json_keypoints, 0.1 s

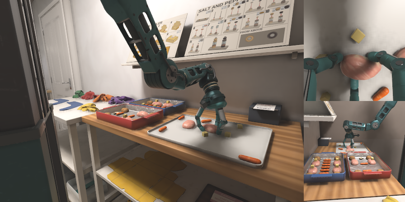R 488 49 19, 0 0 -100, 18 98 0, 60, tips 0 -35 153, 34 20 152, -35 20 152. Base. Camera -15 -389 270, 45 87 -19, 88 -46 -5
{"arm": {"points": [487.9, 48.7, 139.2, 480.5, 9.3, 19.3, 494.7, 87.8, 19.2], "thumb": [0.0, -35.0, 152.5], "index": [33.8, 19.5, 152.2], "middle": [-35.1, 20.3, 152.1]}, "base": [0.0, 0.0, 0.000]}

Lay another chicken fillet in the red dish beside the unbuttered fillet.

{"arm": {"points": [487.9, 48.9, 138.2, 480.6, 9.5, 18.4, 494.6, 87.3, 18.0], "thumb": [0.0, -34.3, 152.0], "index": [31.2, 18.3, 152.2], "middle": [-34.1, 19.5, 152.1]}, "base": [-0.1, 0.0, 0.000]}
